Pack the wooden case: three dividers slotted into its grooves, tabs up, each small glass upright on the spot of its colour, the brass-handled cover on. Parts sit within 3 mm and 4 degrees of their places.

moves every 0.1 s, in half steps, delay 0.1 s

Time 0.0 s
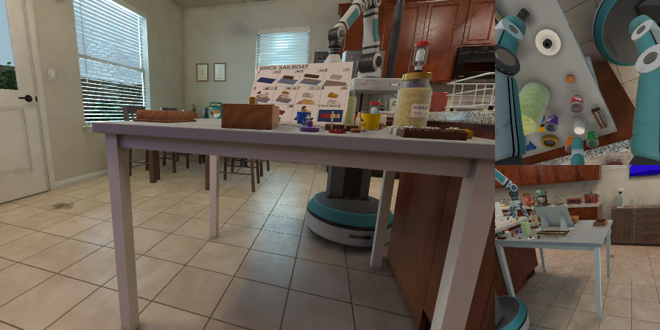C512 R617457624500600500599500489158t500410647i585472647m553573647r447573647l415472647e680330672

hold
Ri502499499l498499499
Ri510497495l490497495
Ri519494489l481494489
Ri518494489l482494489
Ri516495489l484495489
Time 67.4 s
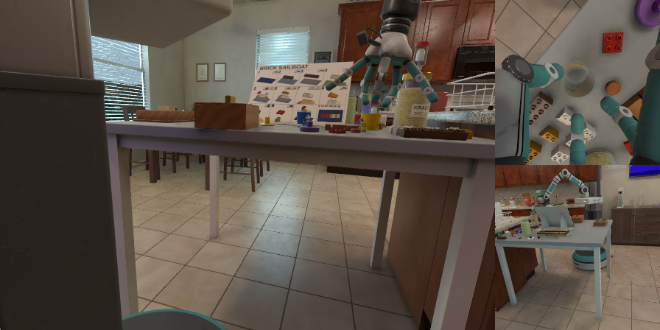C512 R579491412486599503546504589060t500462646i611464631m522530647r477531646l387464629e518357389

R497524499t500503500i501499499m497496499r502498500
R497524499t500505500r503497500
R498520501m497495500
R497516499t500505500i501500499m497496500r502496500
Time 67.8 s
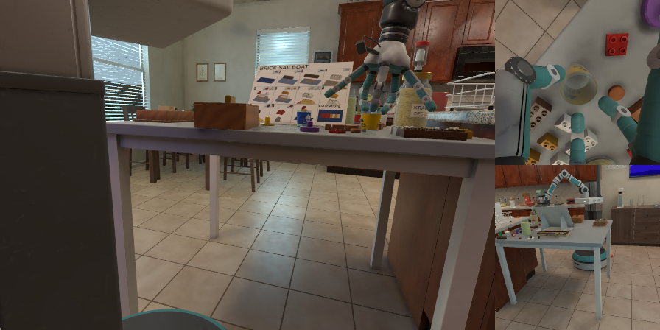C512 R579496412486599503546504589053t500466646i612463630m520527646r479529646l387464629e520360389

R499512498t500505500m497497500r502496500
R499504498m497496500r502496500
Rt500499500m499500500r503497500
Rt500499500r503497500
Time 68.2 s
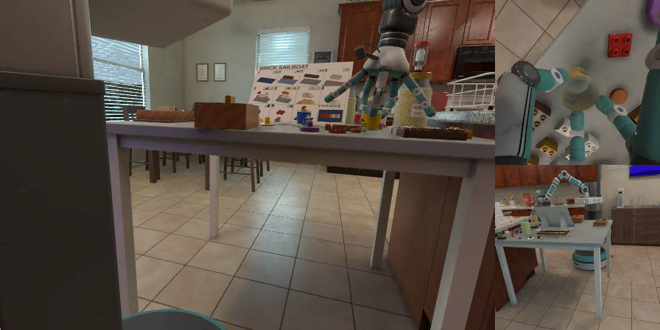C512 R579498412486599503546504589045t500470647i611464631m518525647r482525646l387464629e521361390

Rr503497501
Rm501500500r502496500
Rr503496500
Rt500501499m500499499r501499499
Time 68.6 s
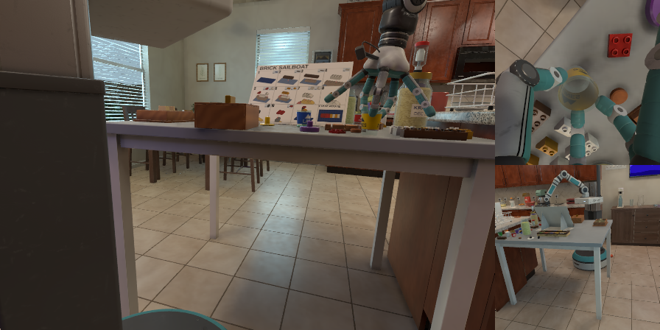C512 R579498412486599503546504589044t500468647i611464631m518525647r484522647l387464629e521361390

Rt500505498i501500499m498496498r502497498l501500501
Rt500509497i498501501m496494498r503495498l506502505
Rt500510497i495502504m495493498r504493497
R497498499i494502505l506502505
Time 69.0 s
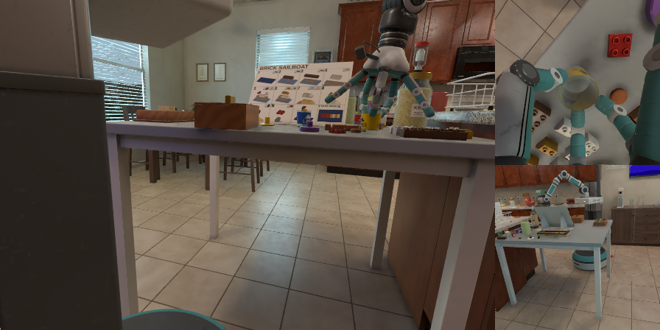C512 R579499412486599503546504589041t500470646i608465633m517524646r485521647l390464632e521361390

Ri495501504m495493497l506502505
Ri497501502l506502505
Rl506502504
Rl506502504
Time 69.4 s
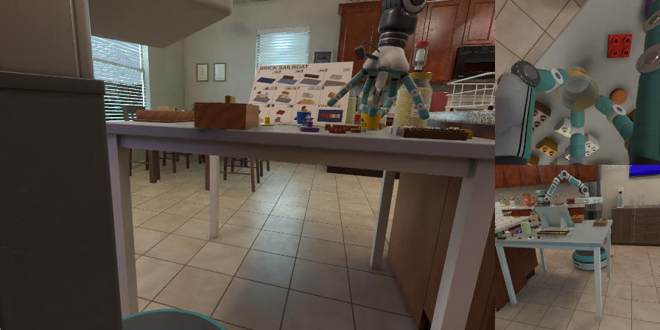C512 R579499412486599503546504589040t500470647i600467640m517524646r485521647l398467638e521361390

R498496501i497501502m496494497l507502504
R496482501i496501503l507502504
R492462501l507502504
R469438507i498500501l507502504
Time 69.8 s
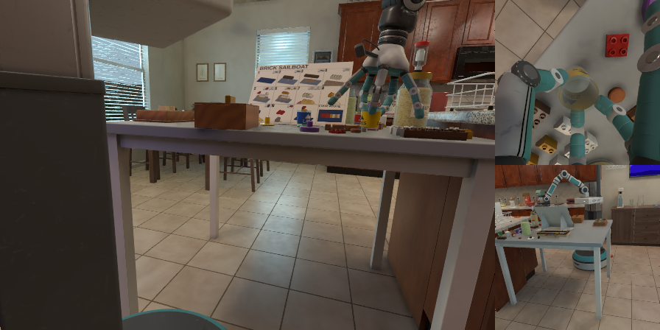C512 R578495413487599503546504589040t500470647i598468642m517524646r485521647l406469642e519359389

R440424517i502499499
R415428529498502501500
R396444535
R386462539
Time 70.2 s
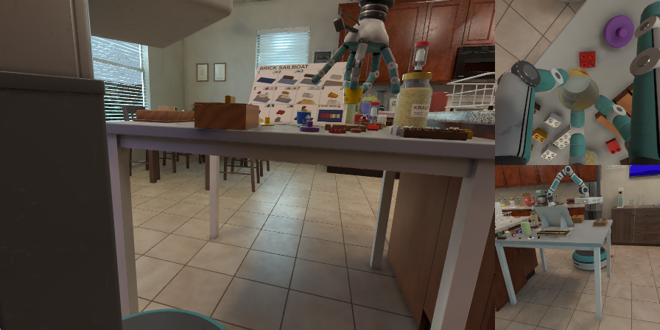C512 R561480418487599502546505588040t500470647i597468642m517524646r485521647l410471645e504345389

R383476540501502502500
R381486541
R380490539501502502500
R379492537
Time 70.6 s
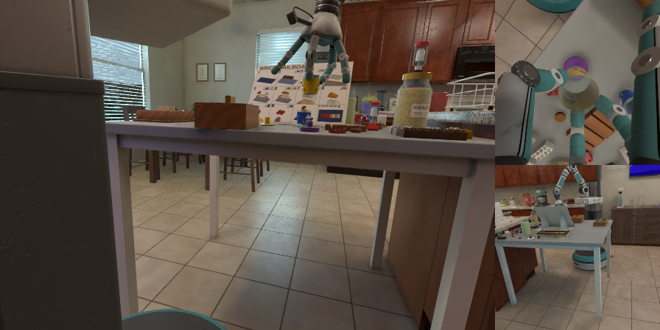C512 R538477426487599502547505588040t500470647i597468642m517524646r485521647l410471645e492339390

R379494537503502501500
R382494538
R383494542501502502500
R384496550
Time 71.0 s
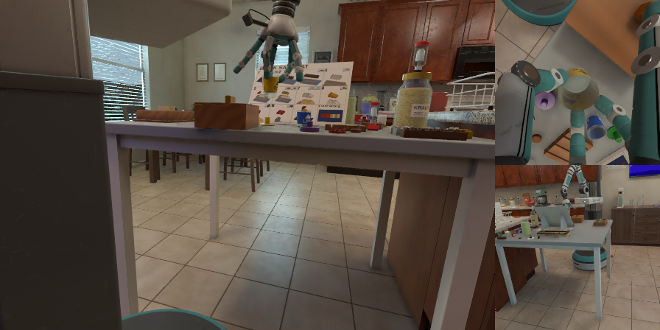C512 R512476435487599503549504587040t500470647i597468642m517524646r485521647l410471645e478333390

R388500555501502502500
R393500562
R398500571503502501500
R401502580503504501500
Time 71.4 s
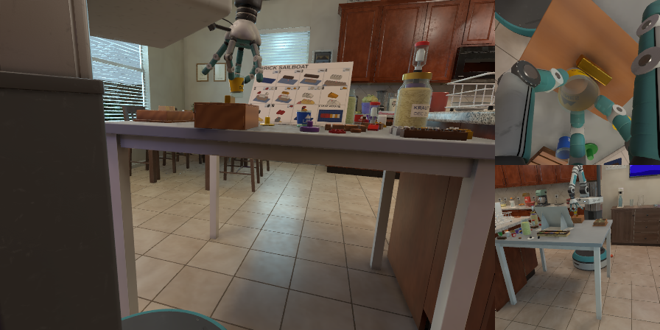C512 R488476448487599502550504587040t500470647i597468642m517524646r485521646l410471645e469332392

R405504583
R410502588501504502500
R414502591
R414502591503504503500
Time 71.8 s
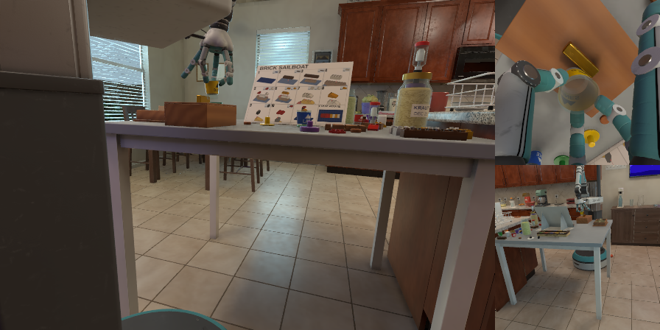C512 R468477467488599502552504585040t500470647i597468642m517524646r485521646l410471645e463334401

R413502589503504503500
R410504588501504502500m496493497r505495497
R410504588501504502500
R410506588
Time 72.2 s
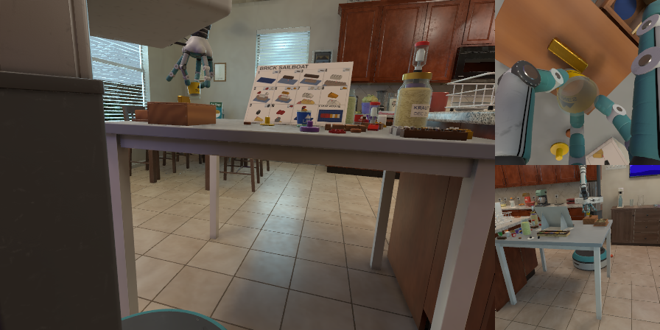C512 R448478486487599503555505584040t500470646i597468642m517523646r485520646l410471645e457340414

R412506587503504501500
R420506580
R431506567503502501500
R451504547503502501500
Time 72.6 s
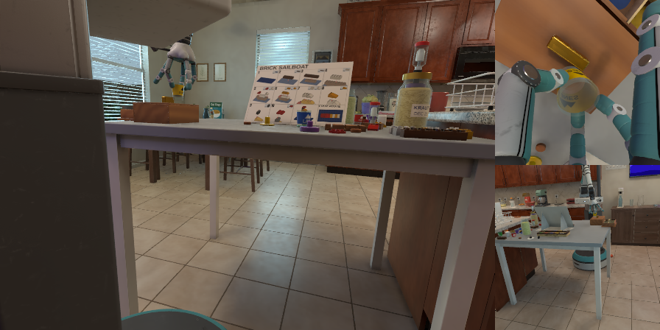C512 R430478505487599503557505582040t500471646i597468642m518522646r485521646l410471645e449348425

R472504527
R490502512
hold
Rm495495497
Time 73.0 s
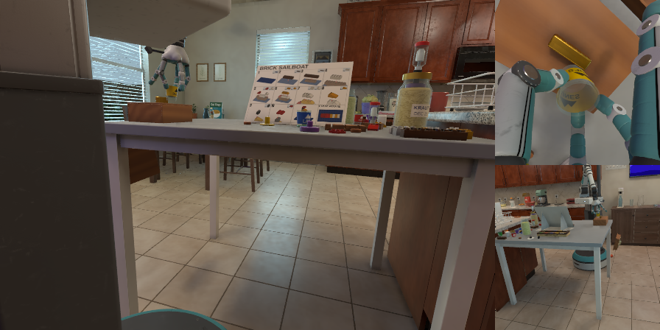C512 R424479510487599504557504582040t500471646i597468642m517522646r485521646l410471645e445352429

hold
hold
hold
hold
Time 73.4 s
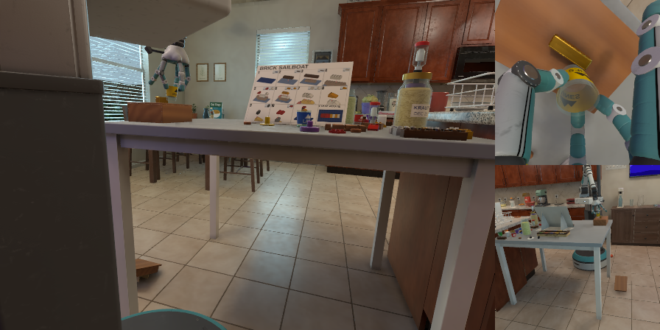C512 R424479510487599504557504582039t500471646i597468642m517522645r485521646l410471645e445352429

Rm495496498r504494497
hold
hold
hold
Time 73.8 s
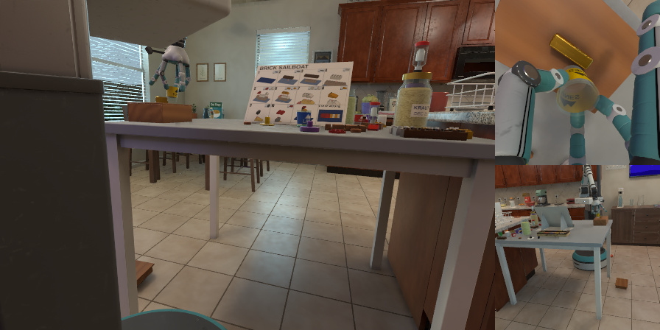C512 R425479510487599504557504582040t500471646i597468642m517523646r485521646l410471645e445352430

hold
hold
hold
hold
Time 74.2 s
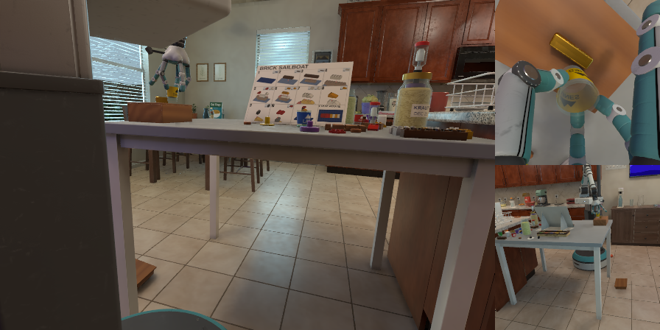C512 R425479510487599504557504582040t500471646i597468642m517523646r484521646l410471645e446352430

hold
hold
R501496497
R503488497
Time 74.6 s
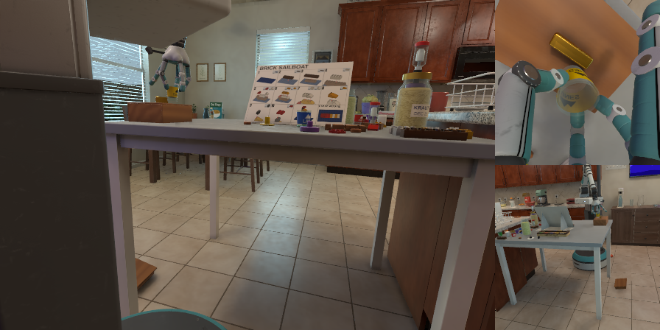C512 R425479510487599504557504582040t500471646i597468642m517523646r484521646l410471645e446352429

R509478495
R516472498500502500500m494496498r505494497
R523472505
R536478523500504500500
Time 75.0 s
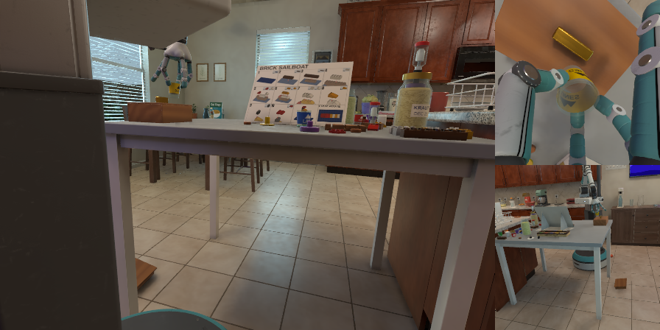C512 R428474511487599504558504581040t500471646i597468642m516523646r484521646l410471645e447350427

R549488542500508500500
R560496555501510497500
R566498559503510497500
R565504557505510496500
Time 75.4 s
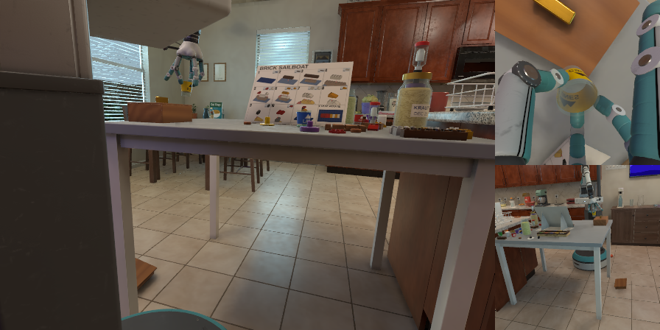C512 R438473521488599505562503578040t500471646i597468642m516523646r484521646l410471645e451353431

R563510556507512495500
R562520554509512495500
R561528552508510497500
R561534550508510497500
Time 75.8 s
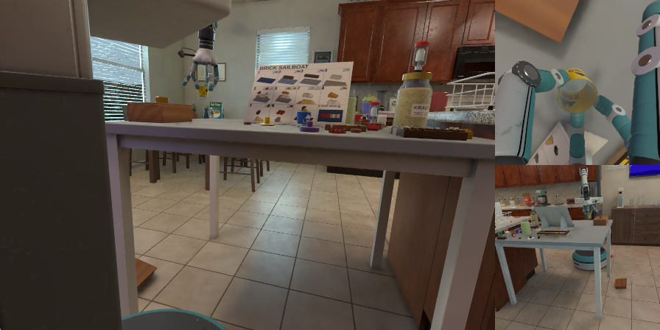C512 R454478535492599511569498572040t500471646i597468642m516523646r484521647l410471645e457363440

R558540549508510497500
R552546545506508498500
R546548539504508499500
R531538527502506499500
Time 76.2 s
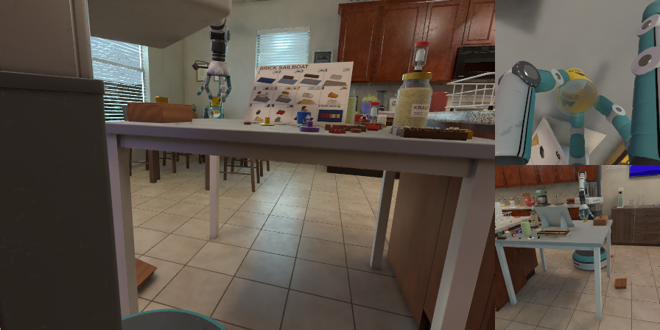C512 R466488546494599515574495567040t500471646i597468642m516523646r484521647l410471645e462376448

R517526513502504499500
R508510504
hold
hold
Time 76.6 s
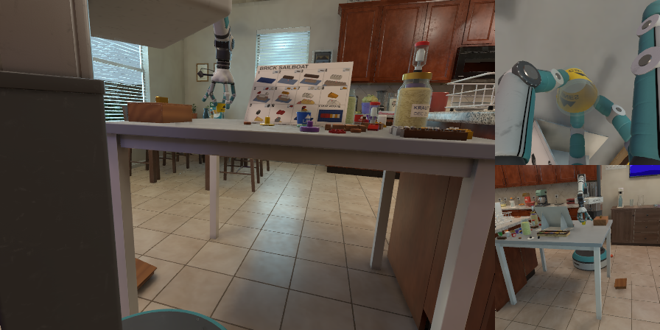C512 R469492548494599515575494566040t500471646i597468642m516523646r484521647l410471645e463380449

R499498496
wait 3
R501496496t499507497r507494497
hold
hold
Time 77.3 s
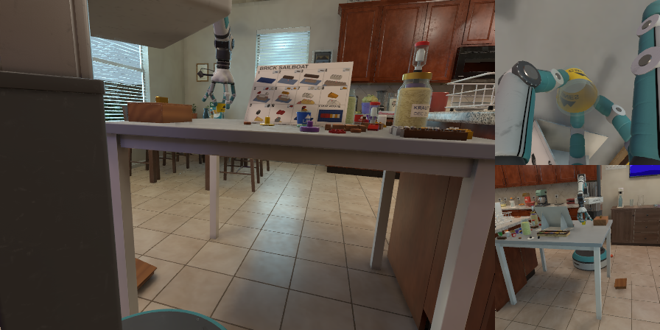C512 R469492548494599515575494566040t500471646i597468642m516523646r484521647l410471645e463380449

R499496496
hold
R499502496501500497500
R497514499
R496522499501502496500
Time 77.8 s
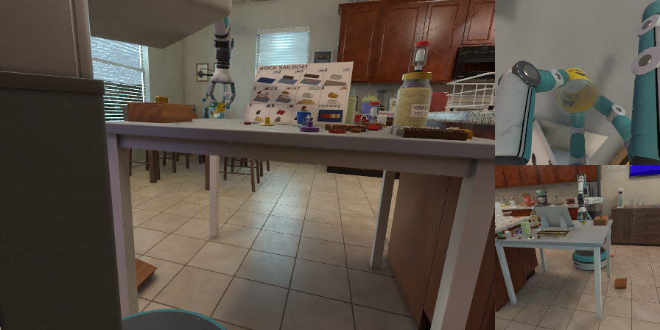C512 R468493548495599516575493566040t500471646i597468642m516523646r484522647l410471645e463380450

R497526499
R499522496
R501516496
R501508497t500504499i501500499m498498499r504497498
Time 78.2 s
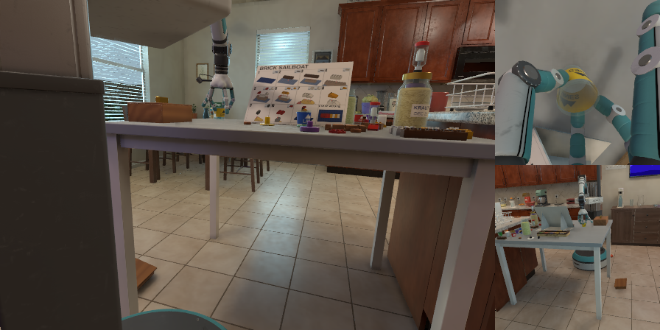C512 R468498548497599516576492565040t500471646i597468642m516523646r485522647l410471645e462383451

Rt500501500i501500500m500499500r500499500
Rt500499500m500501500r500501500
Rm500501500r499501500
Rt500499500m500501500
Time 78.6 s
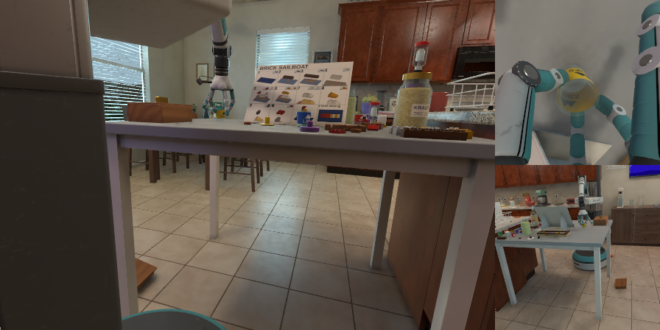C512 R468499548497599516576492565042t500470647i597468642m517524646r484522647l410471645e463384451

Rt500499500m501501500r499501500l498500499
Rt500495500i501499499m503504500r497504500l497499499
Rt500495500i508497494r496506500l487496493
Ri510497492l484495490
Rt500499500i510497492r498503500l485495489
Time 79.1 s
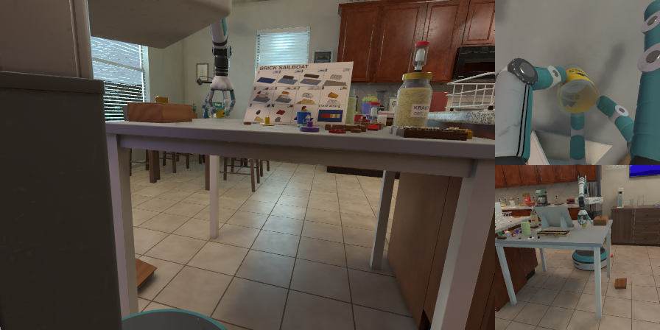C512 R468500548497599516576492565052t500465647i601467639m520528646r481527647l403468642e463384451

Ri509498493
Ri506498495l493498494
hold
Ri502499498l493498494
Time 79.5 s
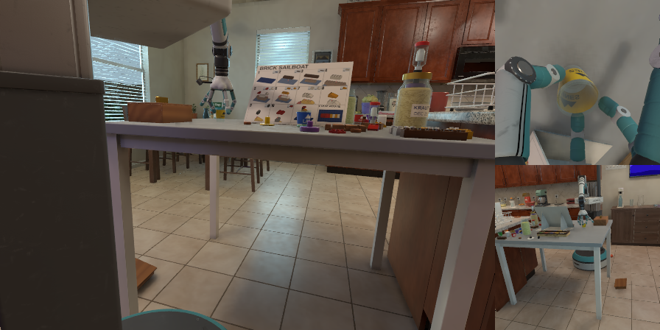C512 R468500548497599516576492565054t500465647i611464631m520528647r479529647l394466635e463384451

Rl496499496
R501490496i501500499l497499497
R501478496
R496466495502494499500t500504500m498497500r503496499
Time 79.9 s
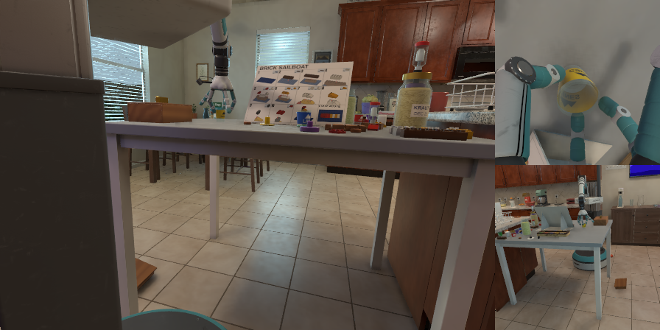C512 R468499548497599516576492565054t500465647i613463629m520528647r479529647l388464630e463383451

R490460489501486497500t500507500m496494500r505493499
R479464478500470494500t500510500m494492500r506491500
R466468465499452492500t500505500m497496500r503496500
R457470456498440490500t500505500m497496500r503496500
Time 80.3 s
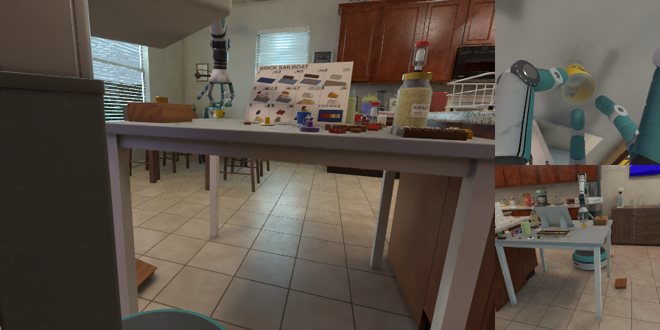C512 R466492546497599516567490574042t500471647i613463629m517524647r483523647l388464630e461377448

R453468453497434491500t500502499m499498499r501498499
R453468453495432491500t500505498i497501503m497496498r503496498l503501502
R453470453495432491500t500502500i500499500m499498500r501498500l500500499
R451472454495432491500t500502500i499500500m499499500r501499500l500499500
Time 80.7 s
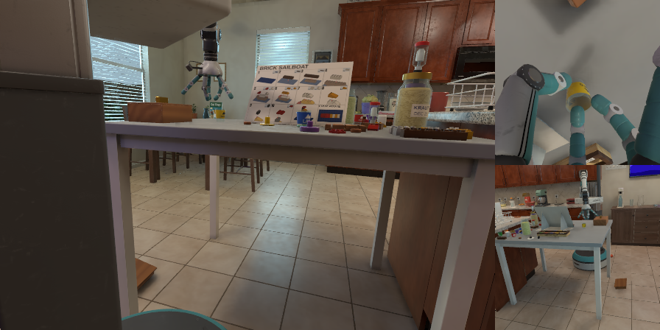C512 R456486536497599513524488596033t500476646i613464629m514520646r486519646l388464630e457367443

R447472453495432491500t500503499i498501501m498497499r502497499l502500502
R443476453495434491500t500499500i501500499m501501500r500501500l499499499
R438482452494434494500t500502499i501500500m499498499r501498499l500500501
R432488452492432495500t500498501i502499498m501501501r499501501l498500498
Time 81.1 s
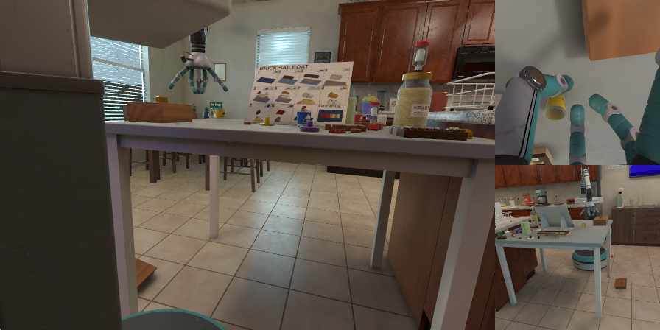C512 R445481526499600508473492596027t500479645i611464631m513518645r487517645l390464631e451360437

R425492452492432496500t500501500i500500501m500499500r500499500
R423496451495432498500t500503499i497501502m498497499r502497499l502501502
R423500451495432498500t500507497i495502504m496495497r504495497l504501504
R429504451495436498500t500498501i502499498m500501501r499502501l498499498
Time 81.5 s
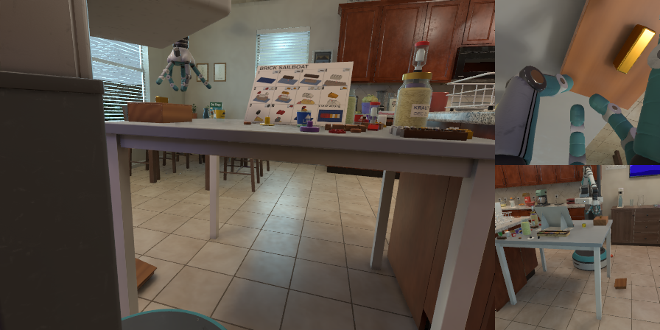C512 R429479516500600503429498570027t500479645i611464631m513518646r487517646l391465632e444356433

R438508457497444499500r498503502l496499496
R454508468498458501500
R472508476498472501500l497499497
R484506486500486500500
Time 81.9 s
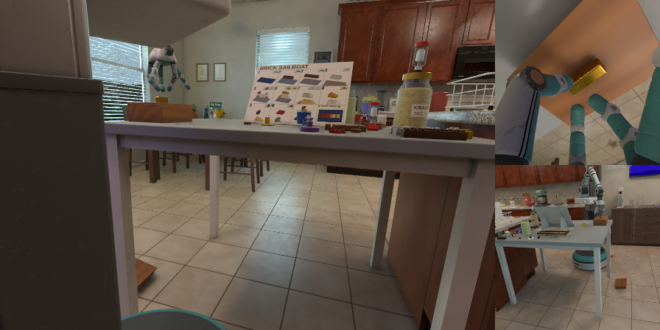C512 R415481507500600500405500532029t500477646i612463630m513518646r487518647l388464630e437355430

hold
hold
hold
hold
